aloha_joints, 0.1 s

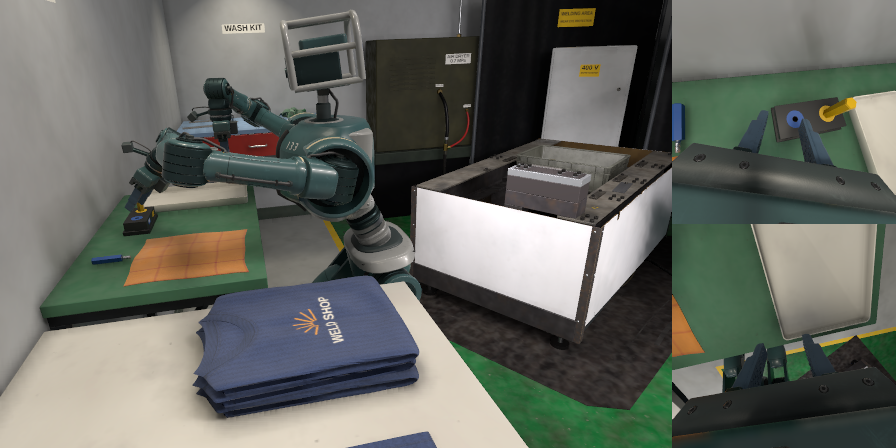R joints 113 64 -77 128 -60 110 -109, 299 -242 149, 0 -2 -100, -1 -100 2, 50. L joints 105 13 -95 95 -112 69 -112, 538 -59 90, 60 -23 -77, -35 -94 0, 44. Torso joints 261. Base. Camera 228 1164 455, -17 -91 -36, -98 20 -4
[1.828, 0.232, -1.665, 1.660, -1.961, 1.200, -1.953, 0.40, 1.975, 1.109, -1.348, 2.235, -1.047, 1.915, -1.898, 0.46, 0.261, 0.000, 0.000, 0.000]

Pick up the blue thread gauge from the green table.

[1.824, 0.274, -1.648, 1.545, -1.748, 1.312, -2.075, 0.40, 1.975, 1.108, -1.349, 2.235, -1.047, 1.915, -1.898, 0.46, 0.261, 0.000, 0.000, 0.000]
